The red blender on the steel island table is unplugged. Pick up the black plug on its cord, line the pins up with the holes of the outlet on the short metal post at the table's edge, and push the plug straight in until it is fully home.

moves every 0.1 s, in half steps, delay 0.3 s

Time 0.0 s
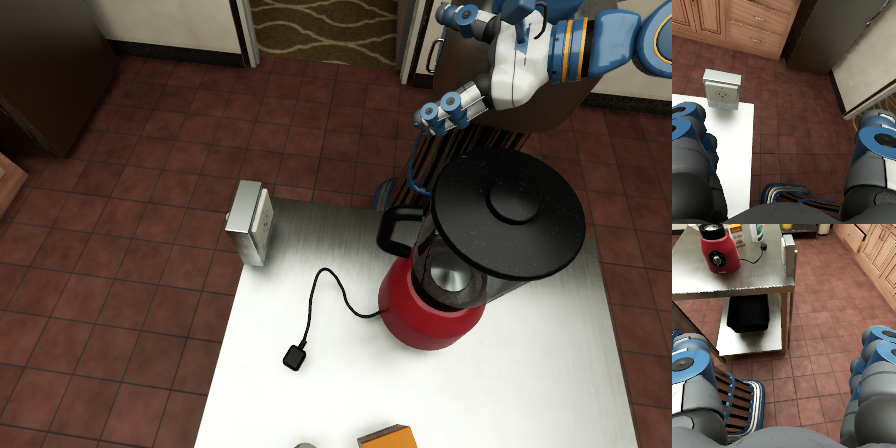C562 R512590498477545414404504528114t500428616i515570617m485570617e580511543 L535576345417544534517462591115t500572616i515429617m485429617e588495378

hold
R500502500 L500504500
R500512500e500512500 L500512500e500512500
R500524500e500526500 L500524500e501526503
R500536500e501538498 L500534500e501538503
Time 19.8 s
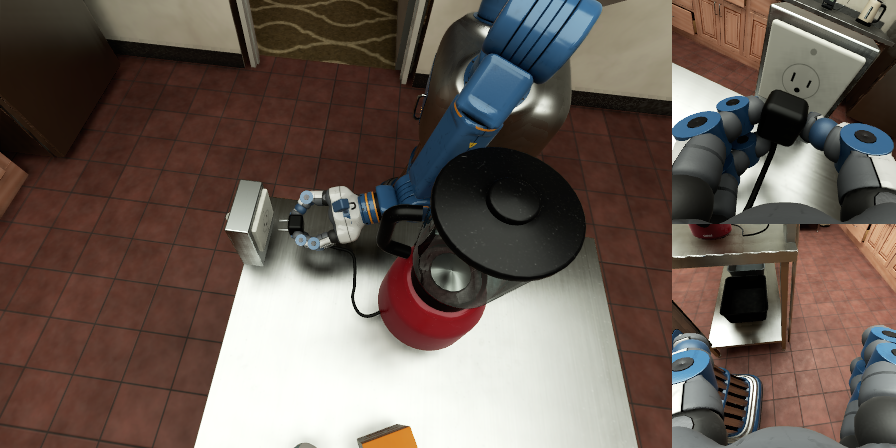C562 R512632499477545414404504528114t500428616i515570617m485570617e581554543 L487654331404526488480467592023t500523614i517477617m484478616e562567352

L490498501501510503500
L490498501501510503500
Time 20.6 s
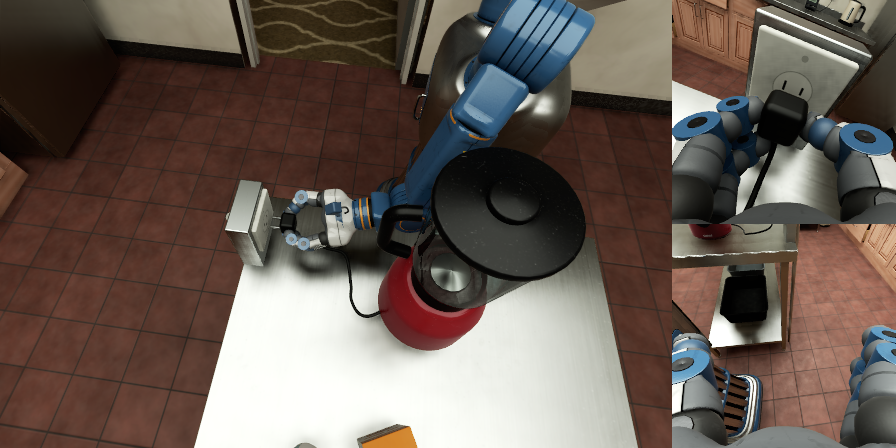C562 R512632498477545414404504528114t500428616i515570617m485570617e580554543 L484654331403523497489466593022t500522614i517477617m484478616e561570350

L491498503t501481488i488524484
L492498502
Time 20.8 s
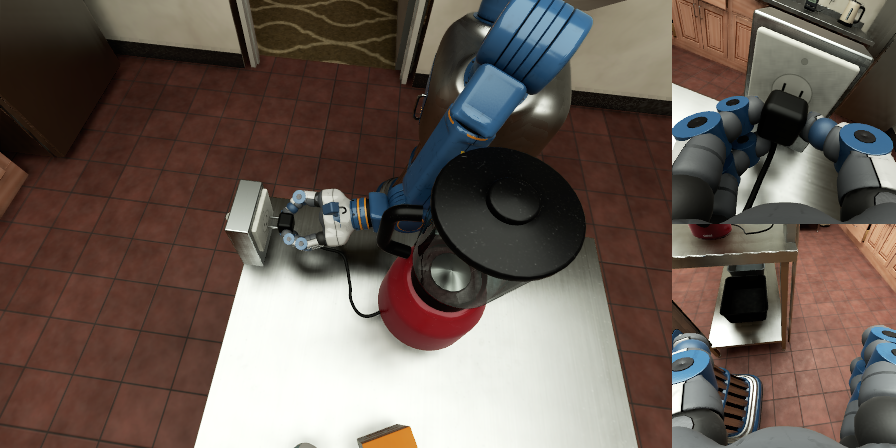C562 R512632498477545414404504528114t500428616i515570617m485570617e580554543 L483654331403523497489466593022t500522614i517477617m484478616e561570350

L492500502
hold
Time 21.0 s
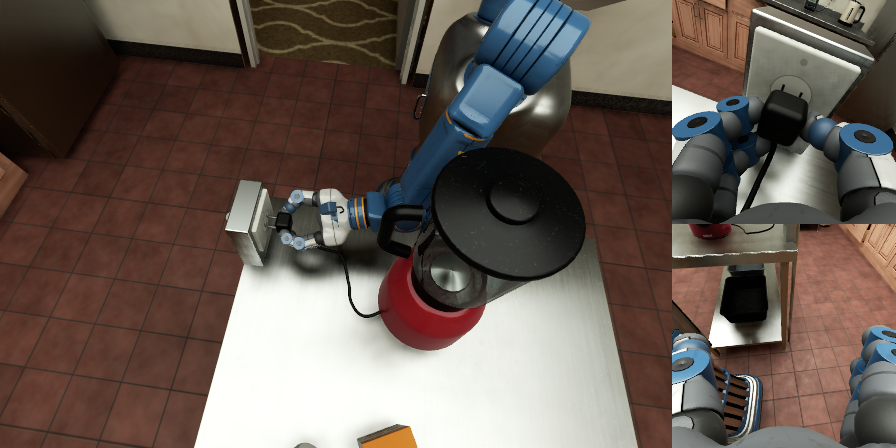C562 R512632498477545414404504528114t500428616i515570617m485570617e581554543 L481654332403523497489466593022t500523614i517477617m484478616e560571350

hold
L500498500
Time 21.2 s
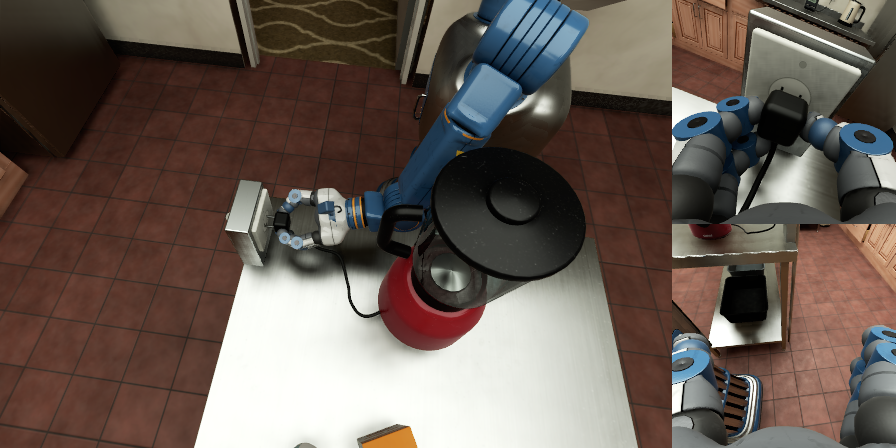C562 R512632498477545414404504528114t500428616i515570617m485570617e581554543 L481654332403523497489466593022t500523614i517477617m484478616e560571350

Lt501481488i487524483m508509496
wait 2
L497500501
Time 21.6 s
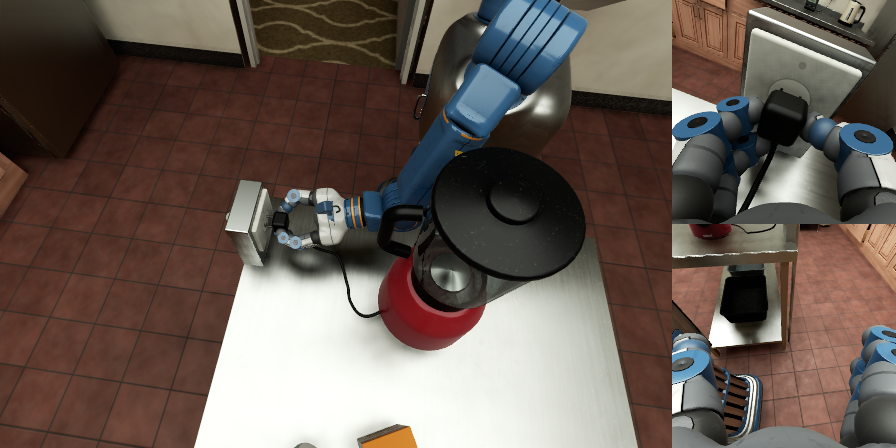C562 R512632498477545414404504528114t500428616i515570617m485570617e581554543 L480654332403523497489466593022t500523614i517477617m484478616e560571351

L492500502
L487498501
L486498503
L483500503
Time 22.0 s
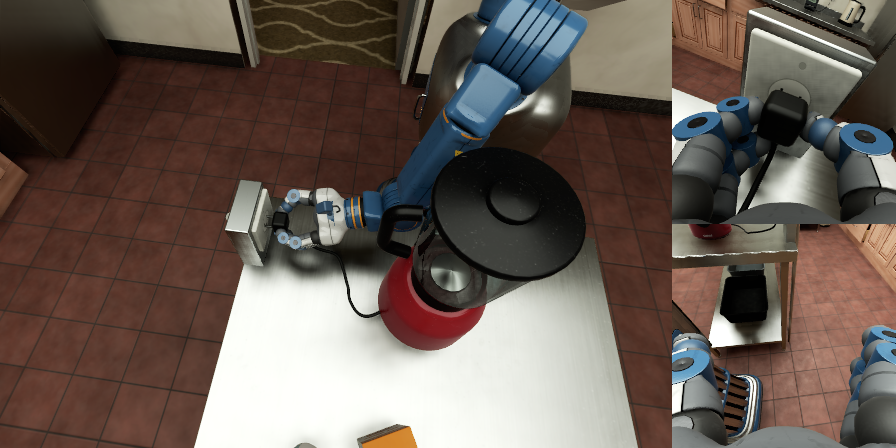C562 R513632498477545414404504528114t500428616i515570617m485570617e580554543 L480654332403523497489466593022t500523614i516477617m484478616e560571351

L481500504
L481498504
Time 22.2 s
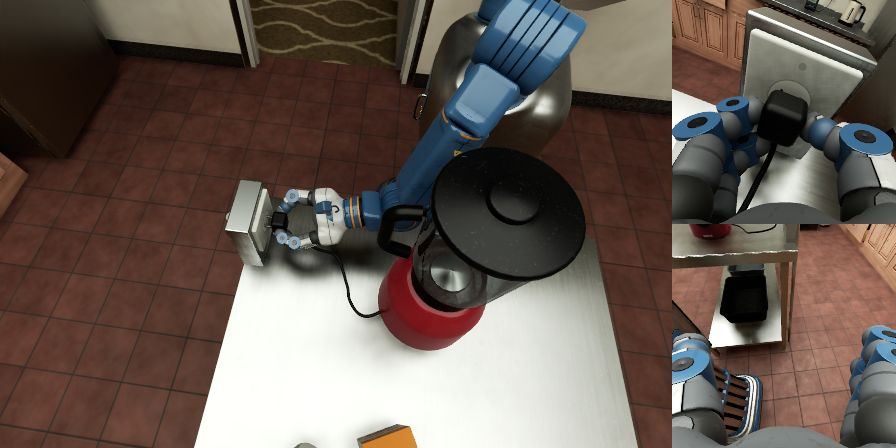C562 R513632498477545414404504528114t500428616i515570617m485570617e580554543 L480654332403523497489466593022t500522614i516477617m484478616e559571351

L481498504
L476498503t501481488i486525482m509509495
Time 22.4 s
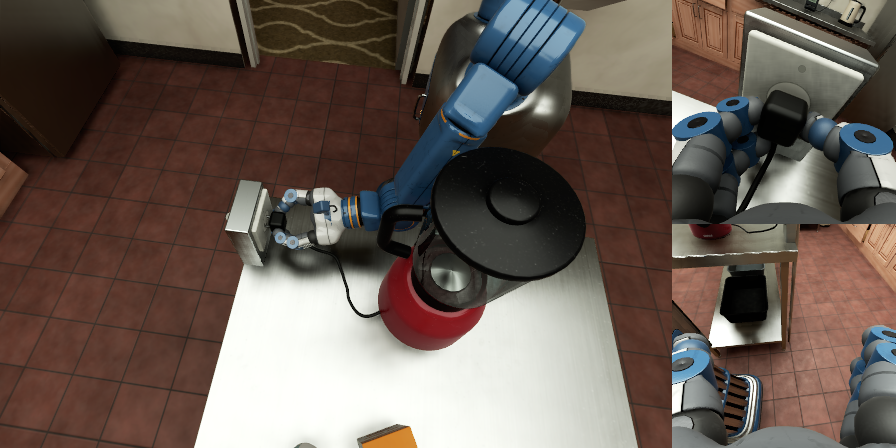C562 R513632498477545414404504528114t500428616i515570617m485570617e581554543 L478654332403523497489466593022t500522614i516477617m484478616e559571351

L472498506
L469498506i499521489m500514493
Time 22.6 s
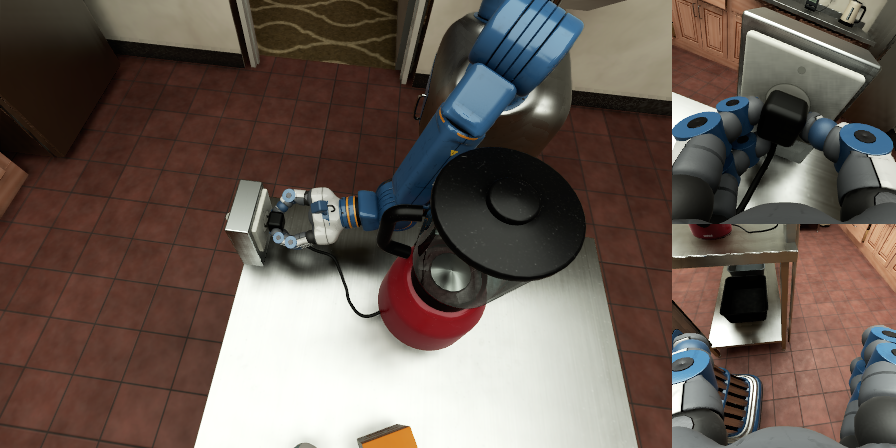C562 R513632498477545414404504528114t500428616i515570617m485570617e581554543 L478654332403523497489466593022t500522614i516477617m484478616e558571351

L465498506
L468498505
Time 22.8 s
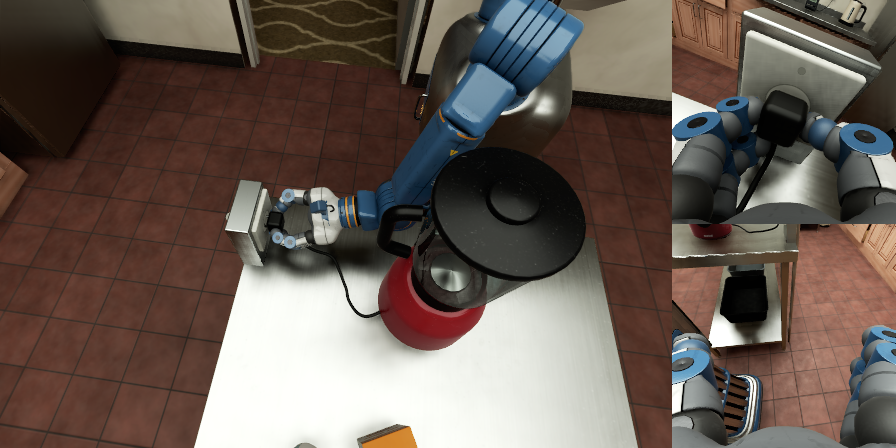C562 R513632498476545414404504528114t500428616i515570617m485570617e581554543 L478654332403523497489466593022t500522614i516477617m484478616e558572351

L465498506
L461498505
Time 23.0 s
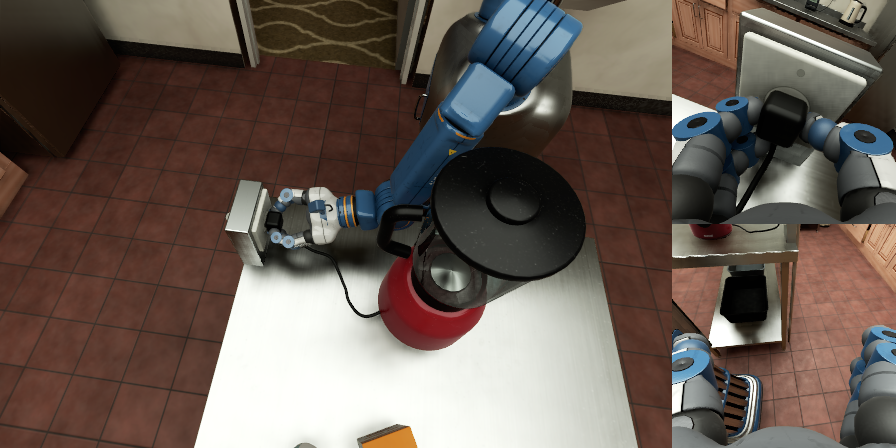C562 R513632498476545414404504528114t500428616i515570617m485570617e581554543 L477654332403523497489466593022t500522614i517477617m484477615e558572351

L457498507
L452498507
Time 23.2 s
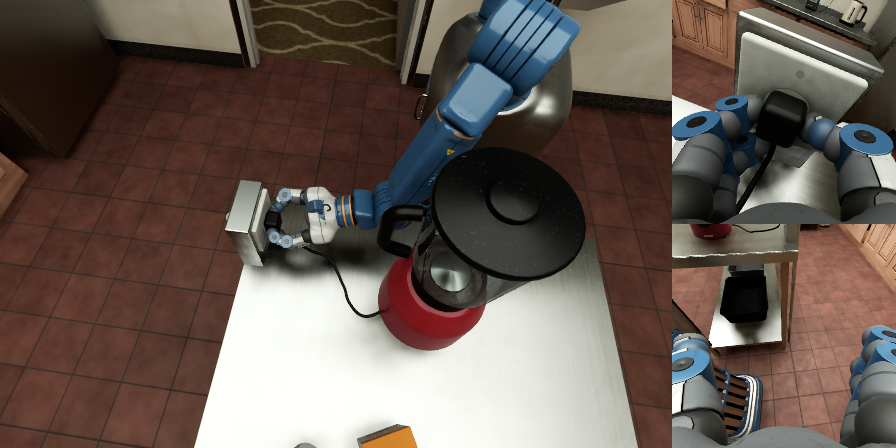C562 R513632499476545414404504528114t500428616i515570617m485570617e581554543 L476654332403523497489466593022t500522613i518477617m484477615e557572351

L491506499500500500500
hold
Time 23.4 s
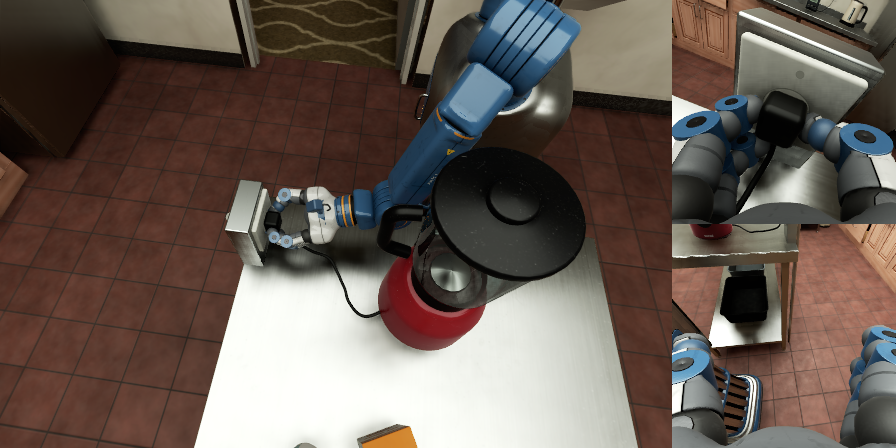C562 R514632499476545414404504528114t500428616i515570617m485570617e581554543 L476654332403523496488466593022t500521613i517476617m484477615e557572351

hold
hold
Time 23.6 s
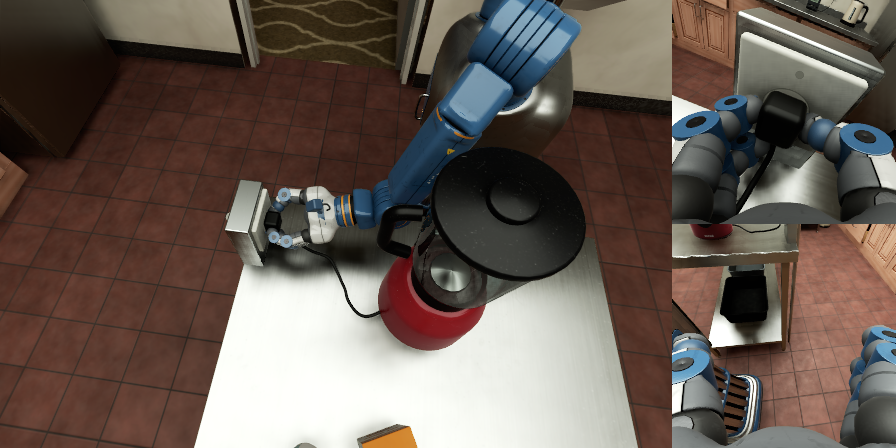C562 R514632499476545414404504528114t500428616i515570617m485570617e581554543 L476654332403523496488466593022t500521613i517476617m484477615e557572351

L488504499
hold
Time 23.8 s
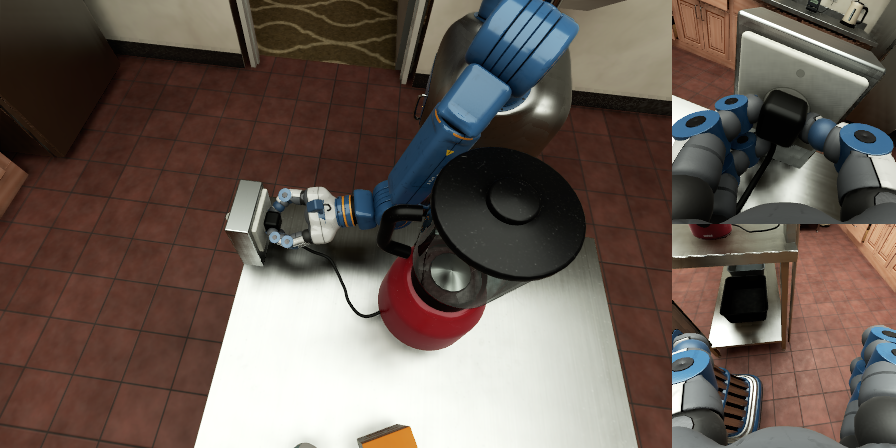C562 R513632499477545414404504528114t500428616i515570617m485570617e580554543 L476654332403523496488467594022t500521613i518477617m484478616e558572351

hold
L491504499
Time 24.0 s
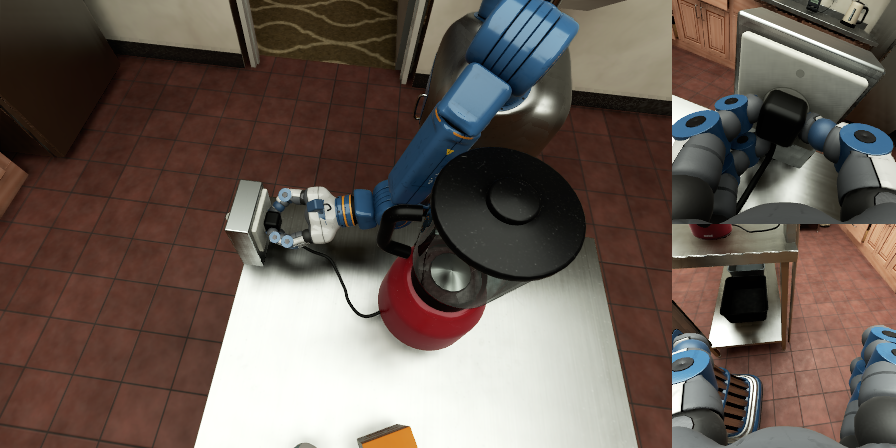C562 R513632499477545414404504528114t500428616i515570617m485570617e580554543 L476654332403523496488467593022t500522613i518477617m484477616e557572351

L494504498
L496504499
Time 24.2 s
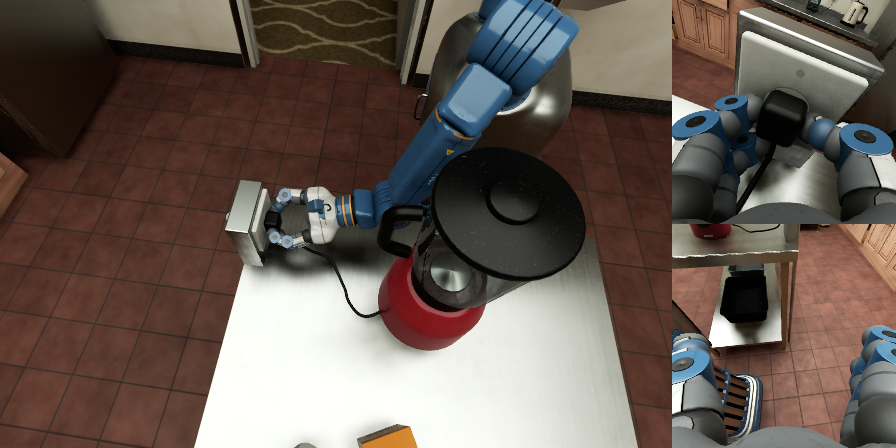C562 R513632499477545414404504528114t500428616i515570617m485570617e581554543 L476654332403523496488467593022t500521613i518476617m484477616e558572351

L498504499
hold
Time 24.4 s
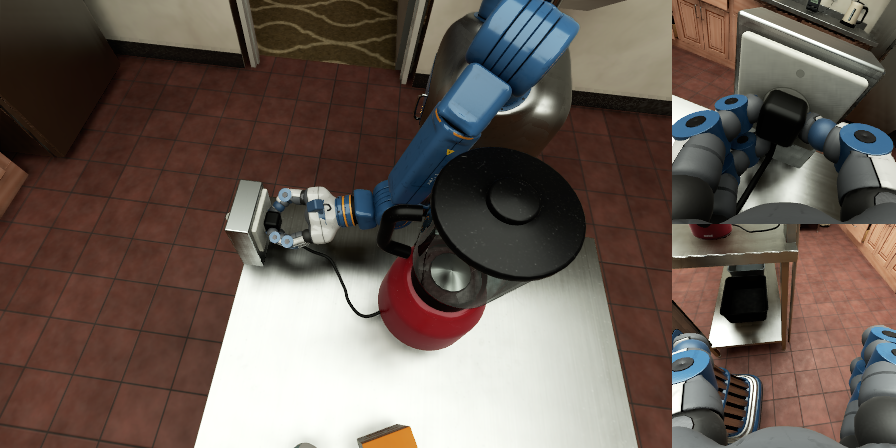C562 R513632499477545414404504528114t500428616i515570617m485570617e581554543 L476654332403523496488466593022t500522613i518477617m484477616e558572351

hold
L500500500500500500500
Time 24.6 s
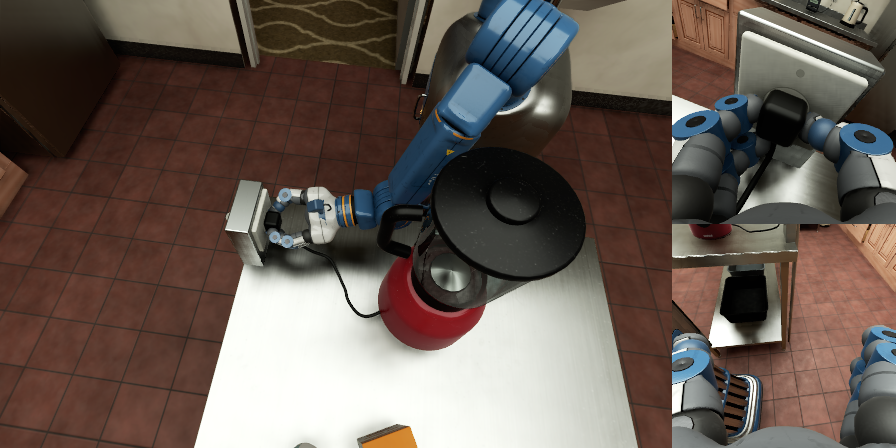C562 R513632499477545414404504528114t500428616i515570617m485570617e581554543 L476654332403523496488466593022t500522613i518476617m484477616e558572351

hold
hold
hold
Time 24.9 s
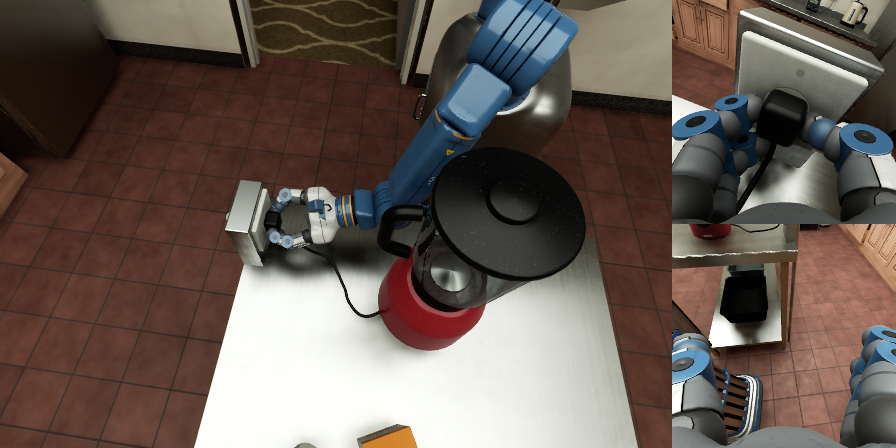C562 R513632499477545414404504528114t500428616i515570617m485570617e580554543 L476654332403523496488466593022t500522614i518476617m484478616e558572351

Lt500486493i498516493m500510495
Lt500496498i499505498m500503499
Lt500501500i500499500m500499500
Lt500501500
Lt500502500i500499500m500498500
Lt500502500i499498500m500497500
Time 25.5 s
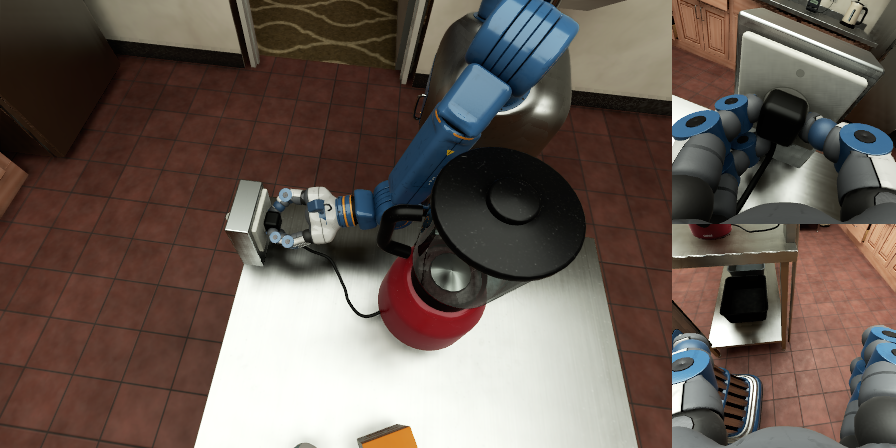C562 R513632498477545414404504528114t500428616i515570617m485570617e581554543 L476654332403522496488466593023t500522614i518476618m484477616e558572351

L498500499t500507500i499493499m500492500
Lt500516501i497486499m501484501
Lt500522501i497485499m501482501
Lt500524501i498489500m501488501
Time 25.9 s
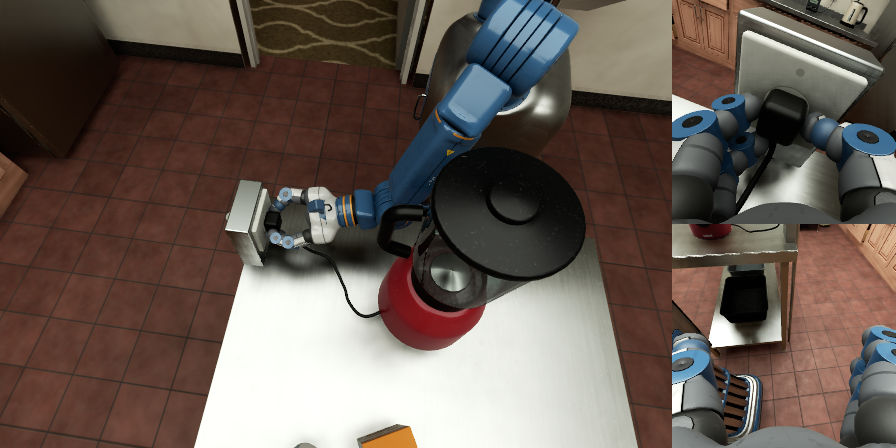C562 R513632499477545414404504528114t500428616i515570617m485570617e581554543 L476654332403523496488466593027t500524614i519474618m484476616e558572351

Lt500522500i499494500m500494500
Lt500519500
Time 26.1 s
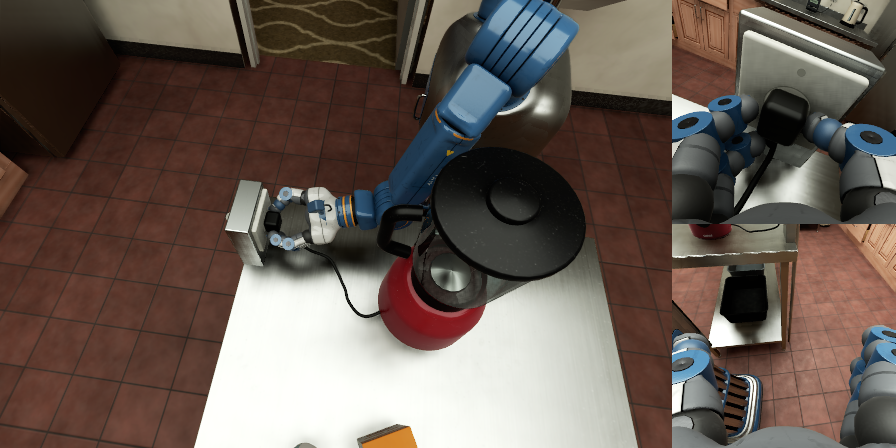C562 R513632498477545414404504528114t500428616i515570617m485570617e581554543 L476654332403523496488466593034t500527614i518470617m484471616e558572351

hold
Lt500512501
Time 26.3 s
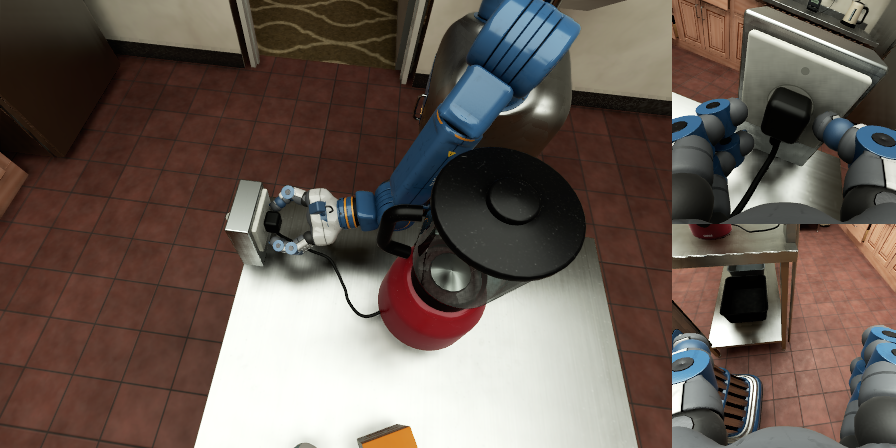C562 R513632498477545414404504528114t500428616i515570617m485570617e581554543 L477654332403523496488466593053t500537614i516462617m485461617e558572351

L490498508
L500498507499500497500t500508502
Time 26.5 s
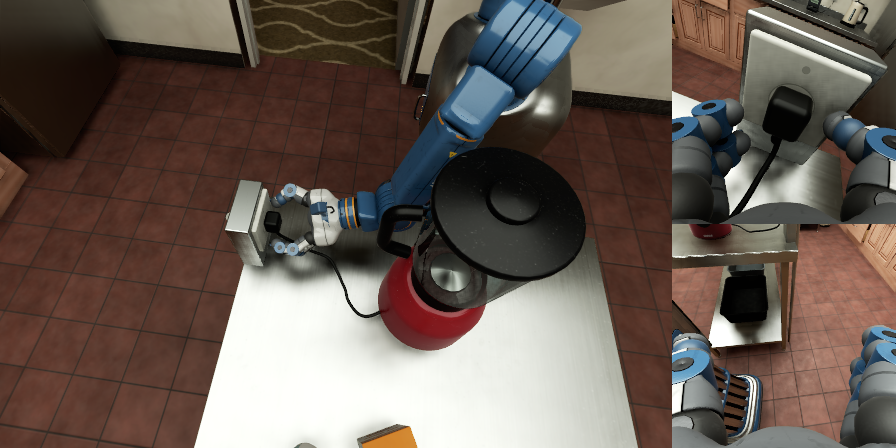C562 R513632498477545414404504528114t500428616i515570617m485570617e581554543 L478654331403523496488466593061t500544614i516460617m485460617e558572351

L514496507501498496500t500506502
L534490506500490493500t500497501
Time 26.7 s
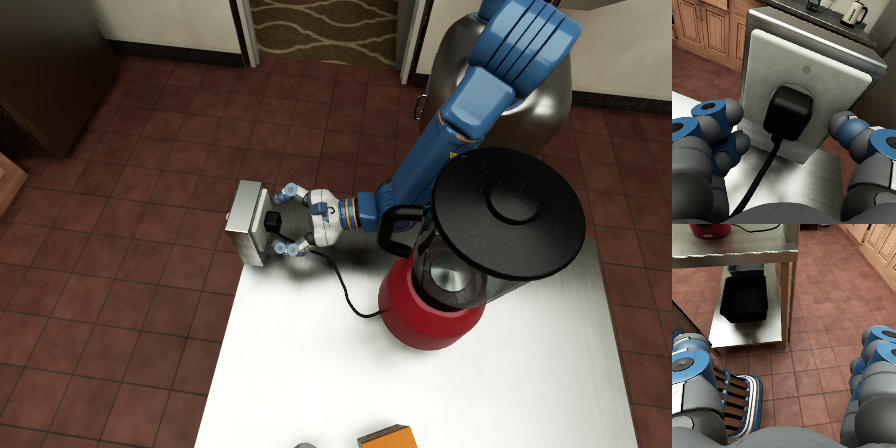C562 R513632498477545414404504528114t500428616i515570617m485570617e581554543 L478655331403523496489466593065t500547614i516459617m485459617e558572351

L551478510501482488500t500490500
L550464519501476484500t500489500
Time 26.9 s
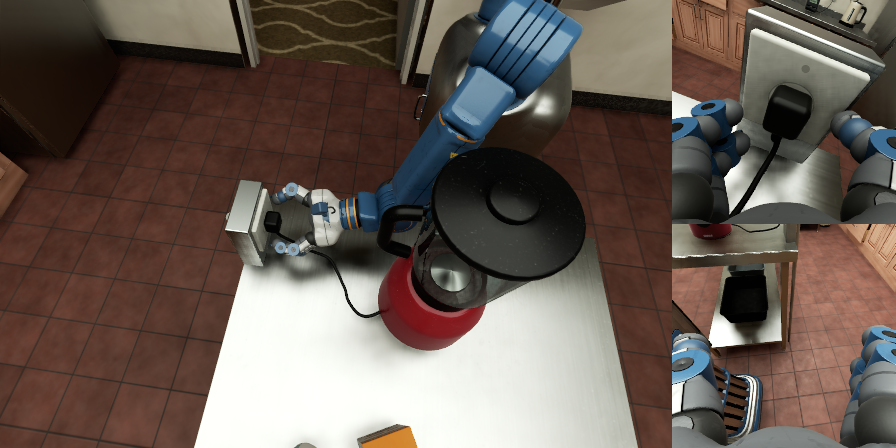C562 R512632498477545414404504528114t500428616i515570617m485570617e580554543 L478654332403523497489467594070t500552615i516459617m485459617e559571351

L542454528501474481500
L530450534498474482500
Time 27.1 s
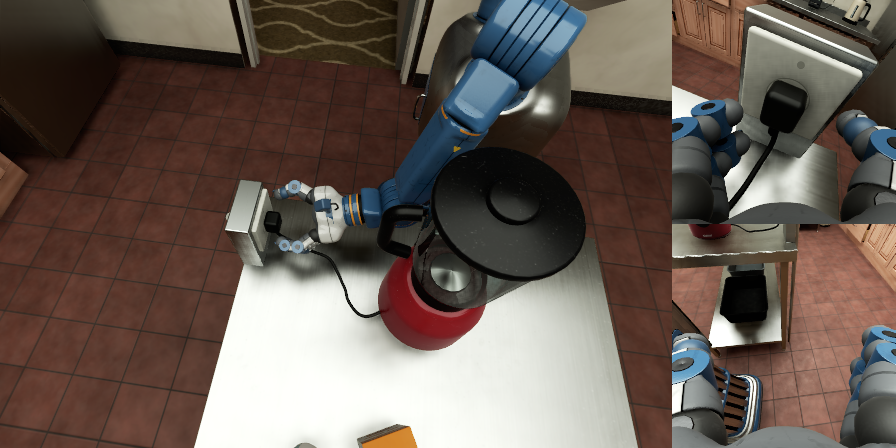C562 R512633499477545414404504528114t500428616i515570617m485570617e580554543 L481654333403525494485467593071t500553616i516459617m485459617e560569352

L521450533499476483500
L514454529501482488500
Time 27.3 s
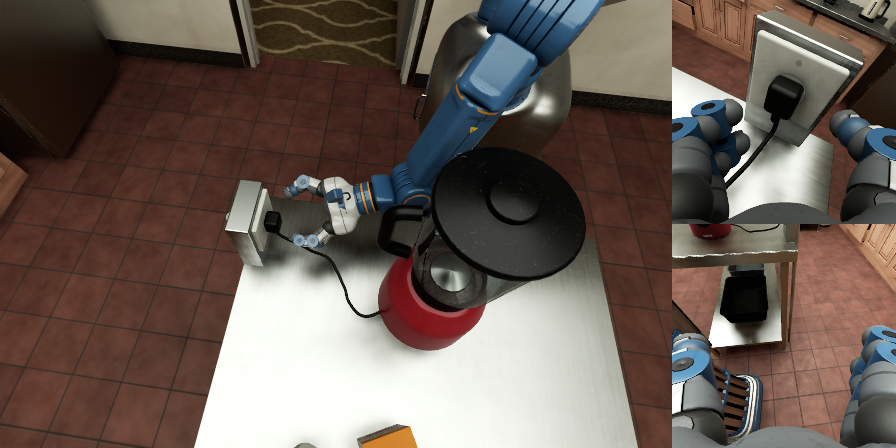C562 R513632498477545414404504528114t500428616i515570617m485570617e580554543 L487650334406531486475467591064t500546616i516459617m485459617e563561356

L508464520500488493500
L503480509501494496500
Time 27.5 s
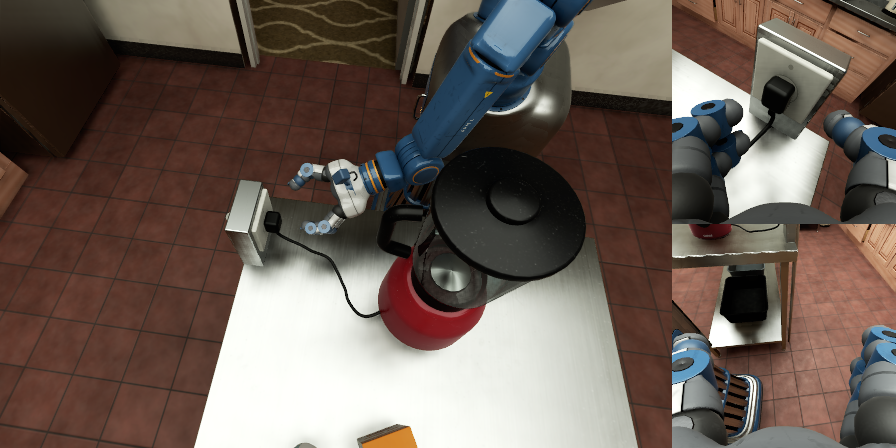C562 R512632499477545414404504528114t500428616i515570617m485570617e580554543 L490644338410537476464470588061t500543616i516459617m485459617e566553363

hold
hold
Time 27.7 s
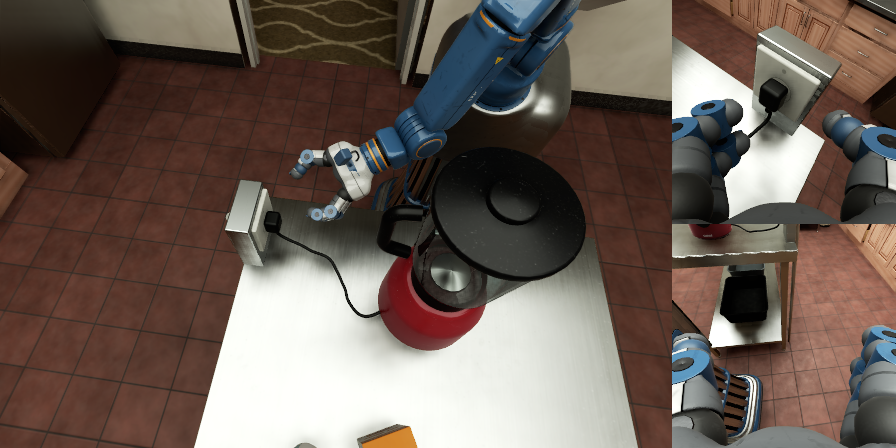C562 R513632499477545414404504528114t500428616i515570617m485570617e580554543 L492638342415542469455472585060t500542616i516459617m485459617e571545370

hold
hold
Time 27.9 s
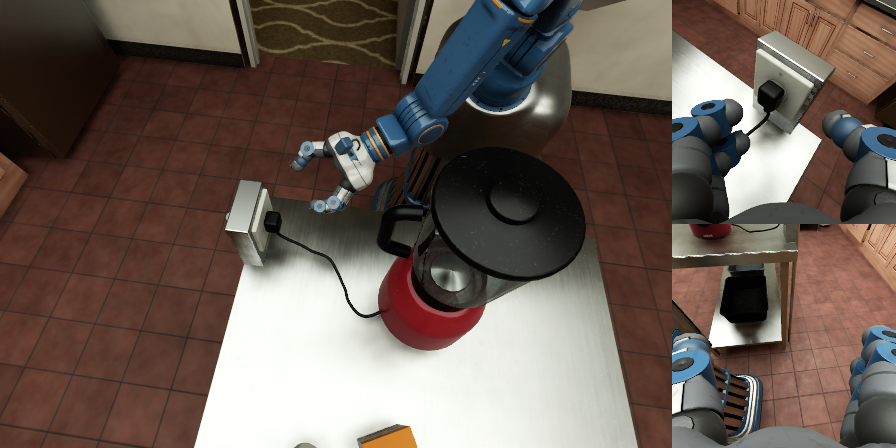C562 R513632499477545414404504528114t500428616i515570617m485570617e580554543 L492637343416543468454473584060t500542616i516459617m485459617e571545371

hold
L500500500
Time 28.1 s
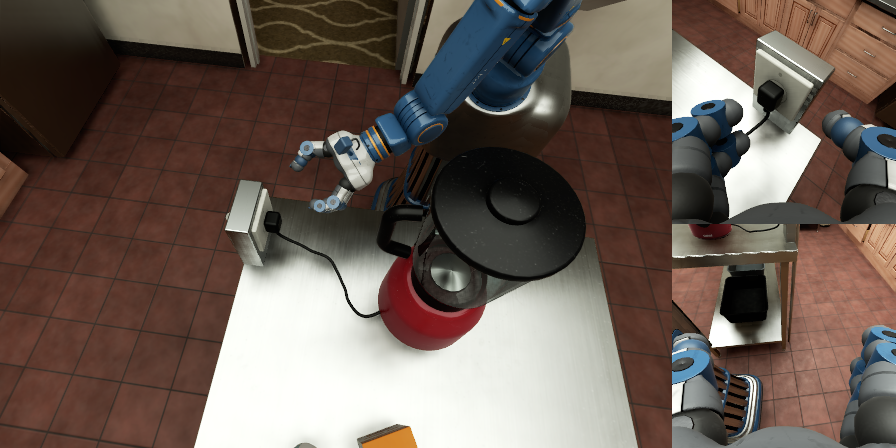C562 R512632498477545414404504528114t500428616i515570617m485570617e580554543 L492637343416543468454473584060t500542616i516459617m485459617e572544371

hold
hold
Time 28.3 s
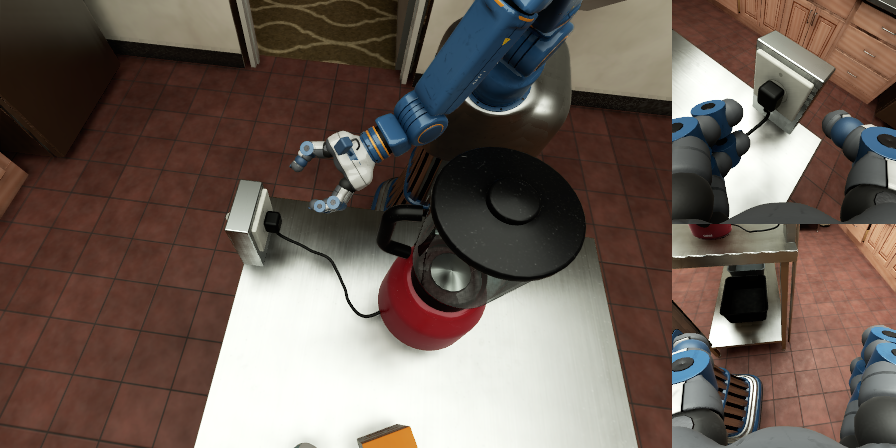C562 R513632498477545414404504528114t500428616i515570617m485570617e581554543 L492637343416543468454473584060t500542616i516459617m485459617e572544371

hold
hold
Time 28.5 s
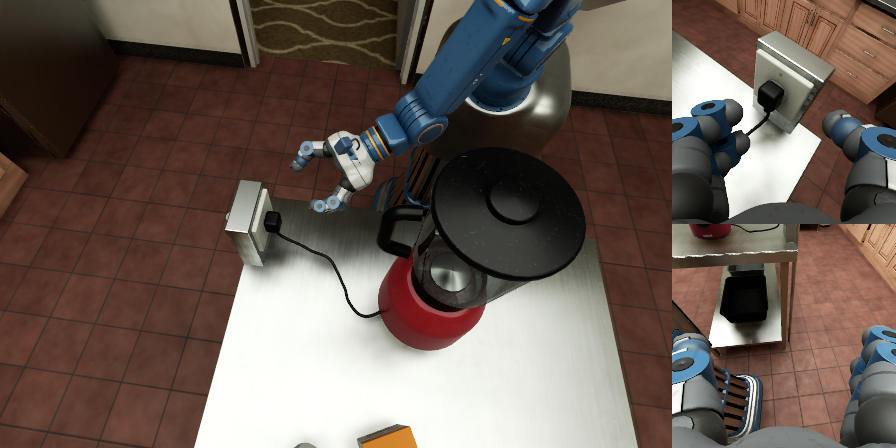C562 R512632499477545414404504528114t500428616i515570617m485570617e581554543 L492637343416543468454473584060t500542616i516459617m485459617e572544371

hold
hold
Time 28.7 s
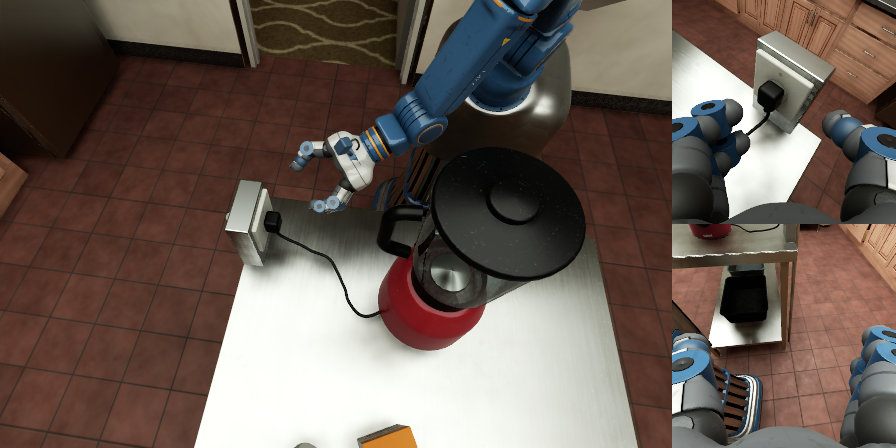C562 R512632498477545414404504528114t500428616i515570617m485570617e581554543 L492637343416543468454473584060t500542616i516459617m485459617e571545371

hold
hold
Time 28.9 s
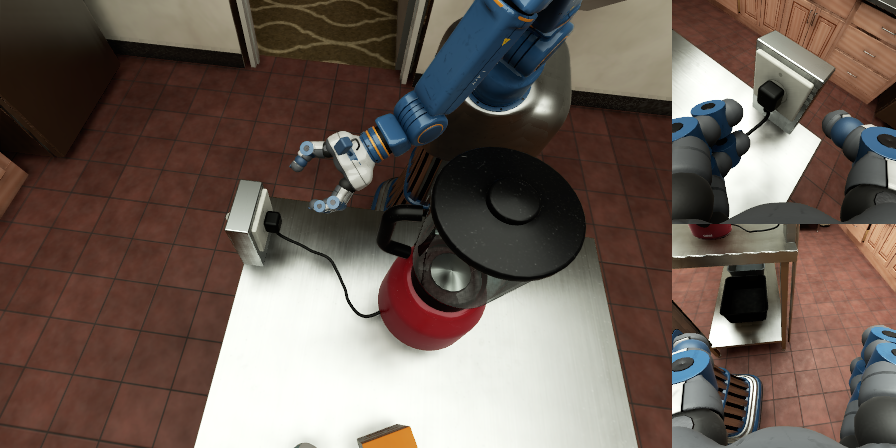C562 R512632499477545414404504528114t500428616i515570617m485570617e581554543 L492637343416543468454473584060t500542616i516459617m485459617e571545371

done
